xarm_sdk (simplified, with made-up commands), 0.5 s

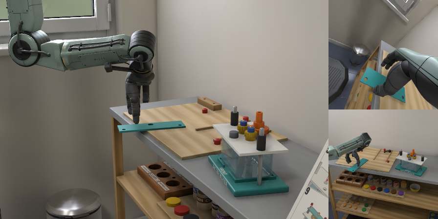R 374 -58 59, 1 1 -100, 20 98 1, 73, tips 20 9 149, 30 101 150, 8 101 150, -13 49 79. Camera 3 -1412 477, 31 91 -28, 94 -33 -1
arm.set_servo_cartesian([373.6, -58.1, 58.8, 179.5, 0.3, 168.2])
arm.set_gripper_position(539)
arm.move_thumb(19.7, 9.3, 148.8)
arm.move_index(30.4, 101.4, 150.1)
arm.move_middle(8.2, 101.4, 149.8)
arm.move_ring(-13.5, 48.7, 79.3)

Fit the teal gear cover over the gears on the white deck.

arm.set_servo_cartesian([360.4, -51.8, 51.2, 179.9, 0.0, 167.2])
arm.set_gripper_position(521)
arm.move_thumb(19.7, 11.1, 148.9)
arm.move_index(30.4, 100.9, 150.1)
arm.move_middle(8.2, 100.9, 149.6)
arm.move_ring(-13.5, 48.7, 80.3)
